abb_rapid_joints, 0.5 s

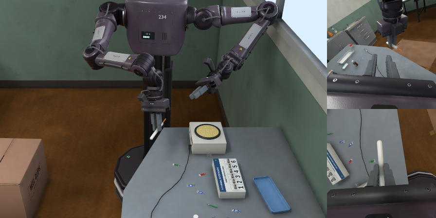R joints 69 6 -66 71 -84 -40 -13, 570 58 166, 33 12 -94, -36 -90 -24, 10. L joints 13 100 -55 135 22 3 -144, 451 206 260, 74 -62 -26, -65 -56 -51, 20. Torso joints 755. Base. Camera 1873 170 1056, -85 -6 -52, -8 100 2
T_ROB_R: MoveAbsJ [69.0,6.0,-66.4,71.3,-83.9,-39.7,-12.9], vmax, fine, tool0;
T_ROB_R: g_MoveTo 10.5;
T_ROB_L: MoveAbsJ [12.8,100.2,-55.4,134.5,22.0,2.9,-143.6], vmax, fine, tool0;
T_ROB_L: g_MoveTo 20.0;
Set_torso [754.7];
Set_base [0.0,0.0,0.0];

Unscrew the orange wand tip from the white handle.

T_ROB_R: MoveAbsJ [68.9,5.9,-66.5,71.6,-84.1,-39.8,-12.4], vmax, fine, tool0;
T_ROB_R: g_MoveTo 0.0;
T_ROB_L: MoveAbsJ [12.7,100.8,-55.8,134.7,22.7,3.3,-143.6], vmax, fine, tool0;
Set_base [13.3,-35.6,-0.1];
